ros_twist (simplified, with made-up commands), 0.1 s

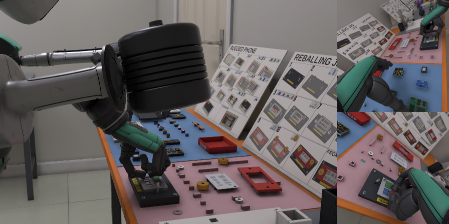R 426 28 22, 3 0 -100, 99 -10 3, 0, tips 17 38 106, 19 58 107, 7 43 69, -10 41 61, -22 40 55. L 478 321 89, 0 -30 -96, -63 75 -23, 96, tips 15 12 123, 21 -106 124, 4 -106 125, -13 -107 122, -28 -104 102. Base. Camera 276 -734 335, 24 95 -21, 97 -25 0

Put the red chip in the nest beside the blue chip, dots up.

right_twist: {linear: {x: -0.004, y: -0.005, z: -0.008}, angular: {x: 0.00, y: 0.00, z: 0.00}}
right_gripper: {position: 0.000}
right_thumb: {thumb_x: 0.000, thumb_y: 0.000, thumb_z: 0.000}
right_index: {index_x: 0.000, index_y: 0.000, index_z: 0.000}
right_middle: {middle_x: 0.000, middle_y: 0.000, middle_z: 0.000}
right_ring: {ring_x: 0.000, ring_y: 0.000, ring_z: 0.000}
right_little: {little_x: 0.000, little_y: 0.000, little_z: 0.000}
left_twist: {linear: {x: 0.000, y: 0.000, z: 0.000}, angular: {x: 0.00, y: 0.00, z: 0.00}}
left_gripper: {position: 0.096}
left_thumb: {thumb_x: 0.000, thumb_y: 0.000, thumb_z: 0.000}
left_index: {index_x: 0.000, index_y: 0.000, index_z: 0.000}
left_middle: {middle_x: 0.000, middle_y: 0.000, middle_z: 0.000}
left_ring: {ring_x: 0.000, ring_y: 0.000, ring_z: 0.000}
left_little: {little_x: 0.000, little_y: 0.000, little_z: 0.000}
cmd_vel: {linear: {x: 0.000, y: 0.000}, angular: {z: 0.00}}
